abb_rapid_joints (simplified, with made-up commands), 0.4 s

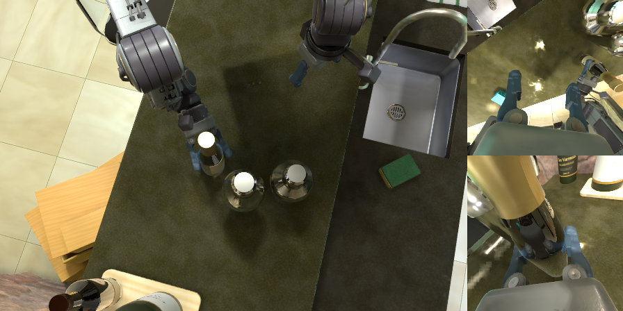R joints 106 -10 1 125 -35 89 -33, 394 -125 115, 92 17 -34, 18 -98 0, 58. L joints 166 4 33 113 18 -55 -144, 329 94 333, 0 -1 -100, 32 -95 1, 72. Torso joints 786. Base. Camera 615 -120 1053, -22 4 -97, 25 97 -1
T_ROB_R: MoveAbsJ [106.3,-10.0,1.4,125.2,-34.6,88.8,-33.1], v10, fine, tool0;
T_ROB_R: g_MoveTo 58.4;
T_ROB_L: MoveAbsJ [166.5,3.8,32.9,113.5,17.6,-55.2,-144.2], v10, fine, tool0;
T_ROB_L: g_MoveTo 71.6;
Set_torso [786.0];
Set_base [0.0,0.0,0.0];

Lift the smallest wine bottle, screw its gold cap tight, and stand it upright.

T_ROB_R: MoveAbsJ [103.3,-3.7,-2.0,119.7,-34.3,85.6,-32.1], v150, fine, tool0;
T_ROB_R: g_MoveTo 49.1;
T_ROB_L: MoveAbsJ [166.4,3.7,32.9,113.4,17.6,-55.2,-144.2], v10, fine, tool0;
Set_base [0.0,0.1,0.0];
